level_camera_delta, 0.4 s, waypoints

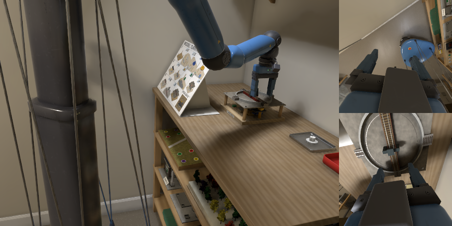R 410 388 1166, 0 100 0, 96 0 28, 69. L -478 393 1318, 0 100 0, 92 0 -40, 94. Base. Camera 1367, 1 39 92, 100 -4 0

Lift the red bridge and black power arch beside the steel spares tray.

R487509544500500500485 L500500500 B500500500
